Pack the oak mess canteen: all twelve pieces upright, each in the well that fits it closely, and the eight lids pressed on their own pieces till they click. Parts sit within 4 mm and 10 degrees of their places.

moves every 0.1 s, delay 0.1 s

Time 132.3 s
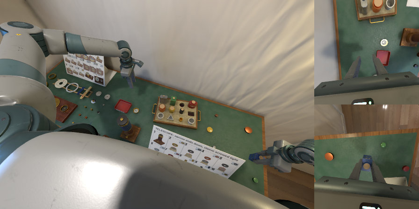C561 R637681270500600501445500417033e664566201 L459664384500600500483500401045e389563349

R451487548500492500500e498529552
R451489548500493500500e495530556
R450491548500493500500e492529560
R450492549500494500500
R450494549500494500500
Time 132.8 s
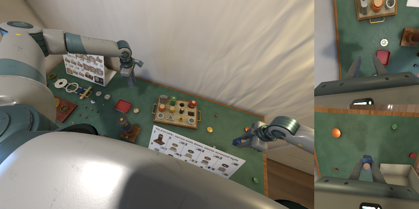C561 R617676290500600500454500411033e663577222 L459664384500600500483500401045e389563349

R450495549501494500500
R450496549501493500500
R451497548501493500500
R451498548501493500500
R451500548501494500500e468515564
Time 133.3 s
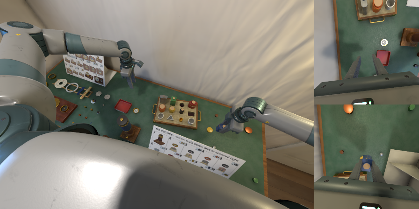C561 R596675310500600500462500407033e656588248 L459664383500600500483500401045e389563348

R450502548500493500500
R451504549500493500500
R451507549501492500500
R453512547501491500500
R455517544501491500500
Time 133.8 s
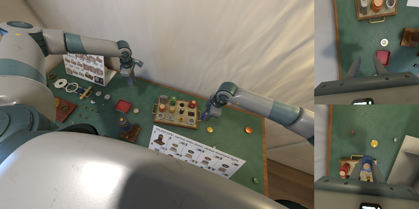C561 R576677330500600500472500404033e642594273 L459664383500600500483500401045e389563348

R464523535501492500500
R473528526501493500500
R485526514
R494520506
R499512501
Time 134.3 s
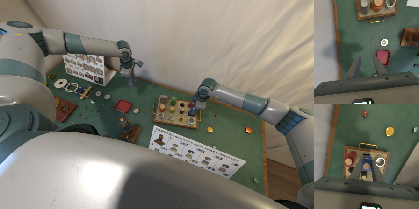C561 R564687343500600500482500402033e626600287 L460664383500600500483500401045e389563348

R500507499
hold
hold
hold
hold
hold
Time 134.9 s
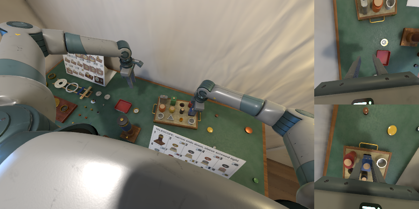C561 R563690343499600500482500402033e625602287 L459664383500600500483500401045e389563348

hold
hold
R502499498
hold
R502499498
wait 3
R500501499
R500504499
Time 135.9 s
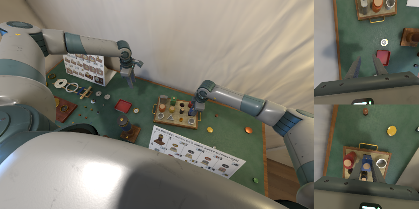C561 R564690343500600500482500402033e625602286 L459664383500600500483500401045e389563348

R500506499500501500500
R500507499
R500507499
R500507498
R500506498
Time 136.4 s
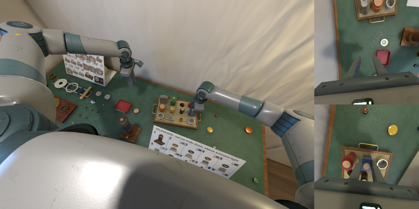C561 R564693343500600500481500402033e624603286 L459664383500600500483500401045e389563348

R501505498
R501504499
hold
hold
R500499498
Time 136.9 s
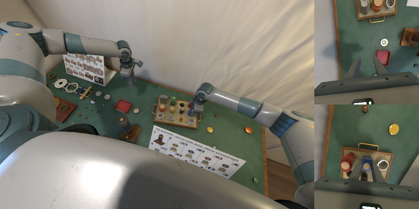C561 R564695343499600500481500402033e624604286 L459664383500600500483500401045e389563348

hold
hold
R501503499
R501506499500500500510
R500506499500500500508
hold
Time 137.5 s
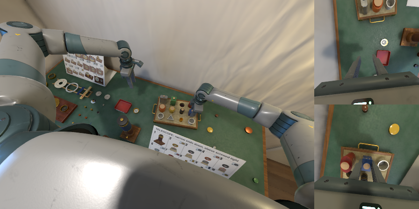C561 R564696343500600500481500402041e624605286 L459664383500600500483500401045e389563348

R500500499
hold
hold
R501494499
R501488499
R501478499
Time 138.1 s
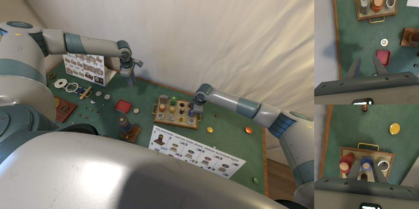C561 R564696343500600500481500402041e623605286 L459664383500600500483500401045e389563348

R501469498
R500466498
R500467498
R500475499
R501482499
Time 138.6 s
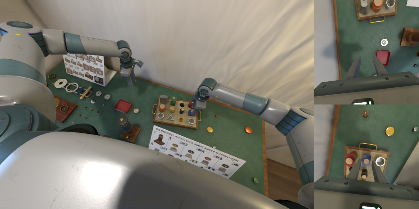C561 R564684343500600501481501402041e626600287 L459664383500600500483500401045e389563348

hold
R501495499
hold
hold
hold
B496500503
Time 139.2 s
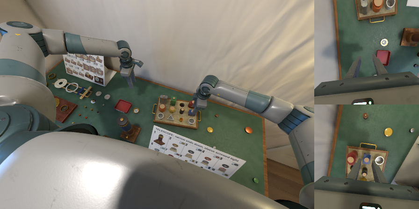C561 R564681343500600500481500402041e627598287 L459664383500600500483500401045e389563348

B484501510
B468503520
B455504529
B449503533
B450503532
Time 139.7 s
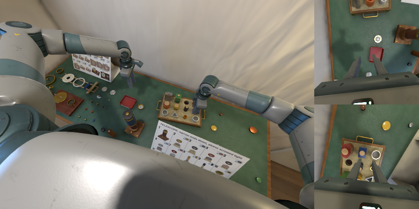C561 R563681341499600500481500402041e626598285 L459664382499600500483499401045e387562345

B459503526
B474502517
hold
hold
hold
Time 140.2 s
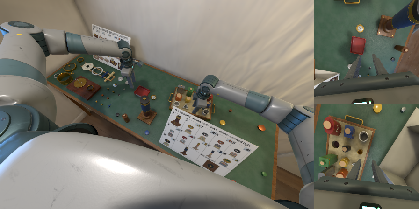C560 R565681344500600501481501402041e629598290 L461664385500600500483501401045e391563351

hold
hold
hold
hold
hold
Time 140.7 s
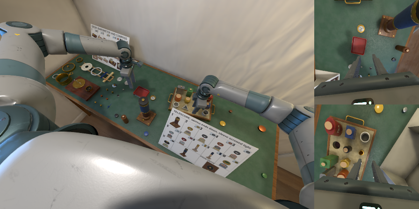C561 R564681343500600501481501402041e628598288 L459664383500600500483500401045e389563348

hold
hold
hold
hold
R507497496 L498499491
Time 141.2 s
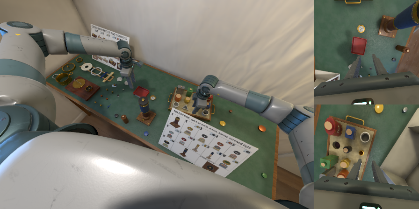C561 R564681343500600500481500402041e627598287 L459664383500600500483500401045e389563348

R516495494 L496501483
R531492490 L492504466500500498500
R544488485 L488506451499500497500
R555485481 L484508439499500496500
R560483479 L483509433499500495500
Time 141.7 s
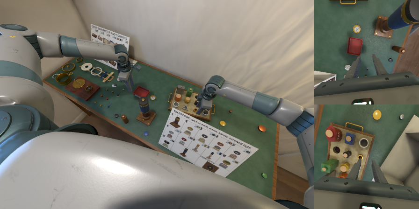C561 R570679341500600500481500402041e633595282 L458665377501600500483500401045e384564344

R563482479 L483510431499500495500e466503470
R565482480 L483511431499500495507e467503469
R565482480 L483512433498500494500e470502469
R565483479 L484513436498500494500
R564483479 L486513445498500494500
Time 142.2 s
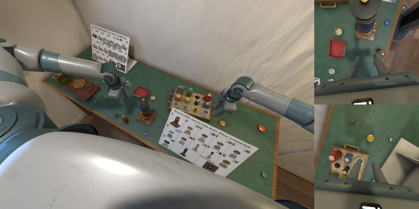C561 R597672333500600501481501402041e649587266 L450670348508600499483501401052e370565332

R562483479 L490513456499500494500
R556484482 L494514472
R548487484 L497514485
R536490488 L499511495499500499500
R524494492
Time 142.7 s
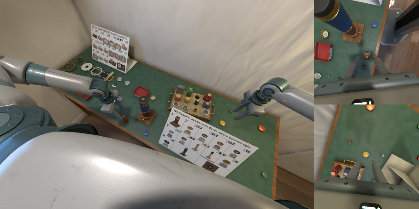C560 R622665326499600501481501402041e659579251 L446676332515599498483501401052e362567323

R513496495
L500500499
hold
hold
hold
